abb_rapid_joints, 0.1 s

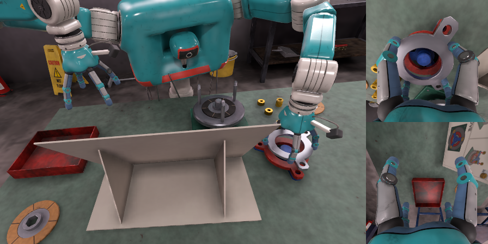R joints 106 97 -85 130 115 -89 116, 327 -339 224, -1 0 -100, 47 -88 -1, 126, tips 0 -73 123, 72 0 123, 0 72 123, -72 0 123. L joints 94 30 -94 60 -74 76 13, 576 130 57, -1 0 -100, 84 -54 -1, 111, tips 0 57 125, 69 0 124, 0 -67 124, -55 0 123. Torso joints 402. Base. Camera 854 -246 490, -74 21 -64, 34 94 -9
T_ROB_R: MoveAbsJ [106.0,96.6,-85.4,129.6,114.8,-88.8,115.5], vmax, fine, tool0;
T_ROB_R: g_MoveTo 126.1;
T_ROB_R: Set_thumb [0.0,-72.6,123.2];
T_ROB_R: Set_index [72.4,0.0,123.3];
T_ROB_R: Set_middle [0.0,72.4,123.3];
T_ROB_R: Set_ring [-72.4,0.0,123.3];
T_ROB_L: MoveAbsJ [94.0,30.1,-94.2,59.8,-74.4,75.6,13.0], vmax, fine, tool0;
T_ROB_L: g_MoveTo 110.6;
T_ROB_L: Set_thumb [0.0,57.4,124.7];
T_ROB_L: Set_index [68.6,0.0,124.2];
T_ROB_L: Set_middle [0.0,-66.6,124.5];
T_ROB_L: Set_ring [-55.0,0.0,123.3];
Set_torso [402.2];
Set_base [0.0,0.0,0.0];

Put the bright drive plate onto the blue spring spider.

T_ROB_R: MoveAbsJ [106.0,96.7,-85.4,129.7,114.8,-88.8,115.5], vmax, fine, tool0;
T_ROB_L: MoveAbsJ [92.0,28.7,-94.8,58.4,-75.7,73.5,12.8], vmax, fine, tool0;
T_ROB_L: g_MoveTo 95.6;
T_ROB_L: Set_thumb [0.0,43.9,125.0];
T_ROB_L: Set_index [40.8,0.0,128.2];
T_ROB_L: Set_middle [0.0,-39.9,128.0];
T_ROB_L: Set_ring [-27.7,0.0,121.2];
